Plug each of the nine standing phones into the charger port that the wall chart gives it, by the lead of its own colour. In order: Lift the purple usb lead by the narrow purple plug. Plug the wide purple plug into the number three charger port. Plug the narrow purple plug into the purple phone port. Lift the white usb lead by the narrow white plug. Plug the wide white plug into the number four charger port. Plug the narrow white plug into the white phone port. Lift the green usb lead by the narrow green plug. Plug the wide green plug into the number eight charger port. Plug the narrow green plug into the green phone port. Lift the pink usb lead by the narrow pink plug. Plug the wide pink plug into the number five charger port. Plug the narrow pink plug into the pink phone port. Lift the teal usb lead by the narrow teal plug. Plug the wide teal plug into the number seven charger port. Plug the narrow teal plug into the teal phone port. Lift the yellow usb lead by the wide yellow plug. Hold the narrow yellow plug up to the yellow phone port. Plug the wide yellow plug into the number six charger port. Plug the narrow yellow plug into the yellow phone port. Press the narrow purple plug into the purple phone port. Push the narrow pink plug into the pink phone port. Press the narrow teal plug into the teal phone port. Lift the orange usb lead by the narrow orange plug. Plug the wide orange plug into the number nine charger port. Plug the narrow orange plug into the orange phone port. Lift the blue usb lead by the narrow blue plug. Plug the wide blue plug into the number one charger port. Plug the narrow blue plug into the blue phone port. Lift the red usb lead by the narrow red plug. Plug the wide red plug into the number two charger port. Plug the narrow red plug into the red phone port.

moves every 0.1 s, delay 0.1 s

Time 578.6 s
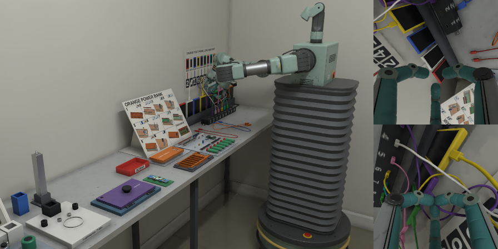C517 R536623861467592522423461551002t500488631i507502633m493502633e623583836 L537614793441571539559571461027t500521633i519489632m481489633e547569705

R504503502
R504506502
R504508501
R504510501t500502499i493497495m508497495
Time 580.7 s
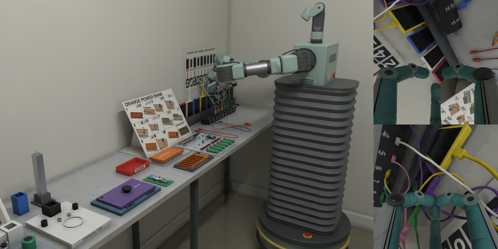C517 R536623862467592522423461551001t500489631i506503632m493503632e624584837 L537614793441571539559571461027t500521633i519489632m481489633e547569705

Rt500492502i510507501m491507501
Ri509506501m491506501
Ri504502501m496503501
Rt500500501m499500500
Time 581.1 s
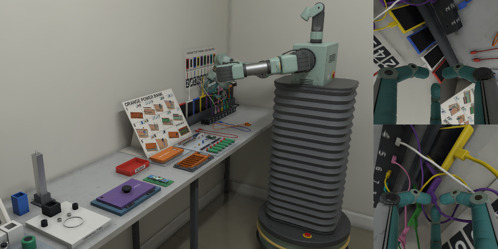C517 R536624862468592521423461551021t500481632i516509632m484509633e624584837 L537614793441571539559571461027t500521633i519489632m481489633e547569705

R503497499t500497500i503501500m498501500
R504494498500500501500
R507489496501500502500
R512486493i501501500
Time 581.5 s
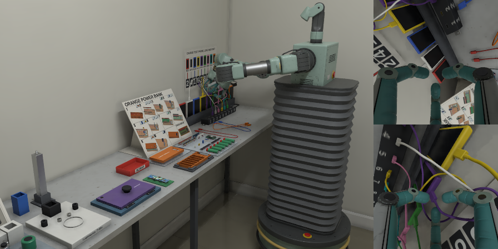C517 R537623861467592522423460550027t500478633i519511632m482511633e625585837 L537614793441571539559571461027t500521633i519489632m481489633e547569705

R517486491
R519490489
R518494489
R513497493
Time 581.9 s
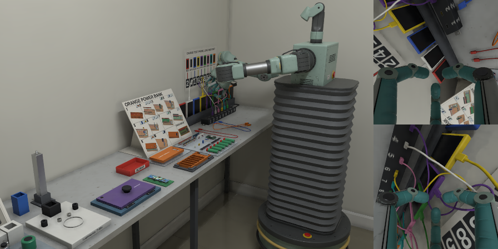C517 R542619858466591523424459550027t500478632i519511632m482511633e628591839 L537614793441571539559571461027t500521633i519489632m481489633e547569705

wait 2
R502499499
hold
R503498498
R507495496
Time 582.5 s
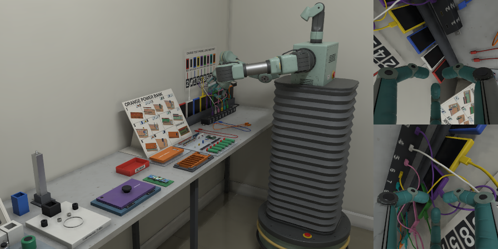C517 R544619857466591522424459550027t500478632i519511632m482511633e629592839 L537614793441571539559571461027t500521633i519489632m481489633e547569705

R514493495
R524491504
R534492518
R540494536
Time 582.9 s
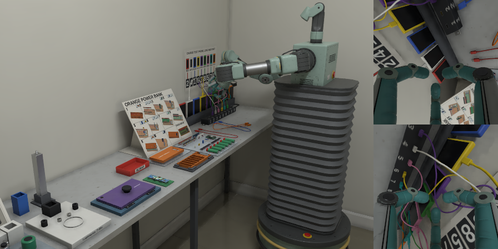C517 R549617857466591523424459550027t500478632i519511632m482511633e633596841 L537614793441571539559571461027t500521633i519489632m481489633e547569705

R542496548e531505533
R542497555
R540498556
R536499554
